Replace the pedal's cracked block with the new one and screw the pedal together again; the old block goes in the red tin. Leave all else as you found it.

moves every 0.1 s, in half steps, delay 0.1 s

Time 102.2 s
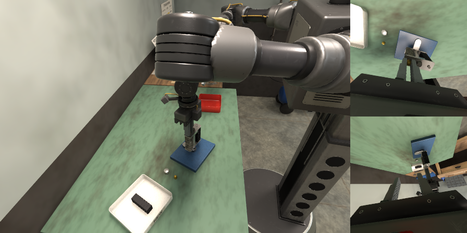C538 R520605439454564439580500440045e575555540 L507626379500600500547500588011e504528325

L500500500500376500500
L500500500500376500500
L500500500500374500500e499508496
L500500500500374500500
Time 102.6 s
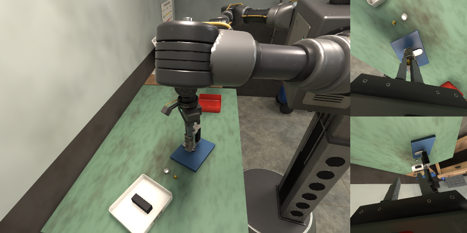C538 R520605439454564439580500440045e575555540 L507626379500600500463500593011e504530324

L500500500500376500500
L500500500500374500500e500504500
L500500500500376500500
L500500500500376500500
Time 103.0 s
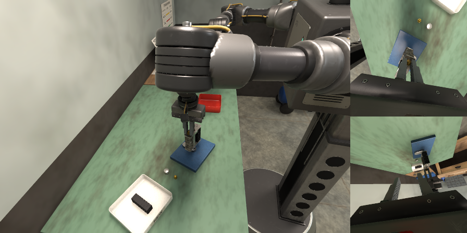C538 R520605439454564439580500440045e575555540 L507626379500600500405500531011e503531324

L500500500500376500500
L500500500500376500500e498506498
L502498500500376500500
L502498500500376500500e500502500
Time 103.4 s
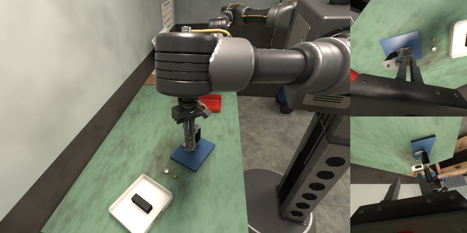C538 R520605439454564439580500440045e575555540 L506626379500600500415500447011e503533324

L502498500500402500500
L502500500500446500500
hold
hold
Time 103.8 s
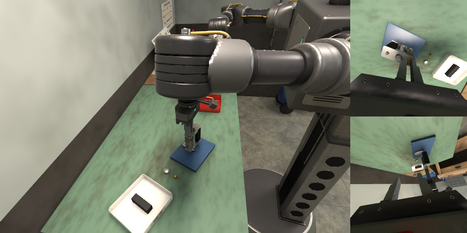C538 R520605439454564439580500440045e575555540 L506626379500600500456500410011e503534324

hold
L502500500500500500510
L502500500502500500506
hold
hold
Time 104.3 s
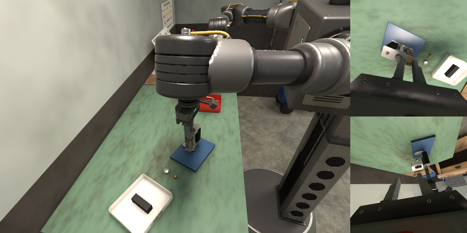C538 R520605439454564439580500440045e575555539 L507626379499600500457500410021e503534323

L500498500500526500500
L500496500498574500500
L500496500498610500500e501484506
L500496500500622500500
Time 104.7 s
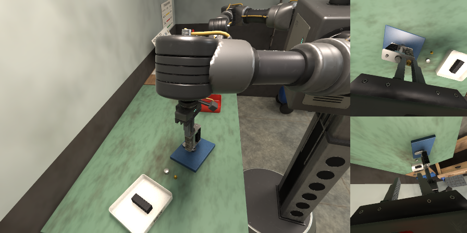C538 R520605439454564439580500440045e575555540 L507626379500600500438500422017e503534323

L500498500500622500500
L500500498500624500500
L500500500500626500500e501490504
L500500500500624500500
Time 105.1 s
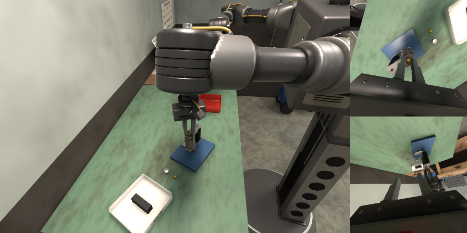C538 R520605439454564439580500440045e575555540 L507625379500600500400500496017e503532323

L500498502500624500500
L500498500500626500500
L498498500500626502500e501490504
L500500498500624502500
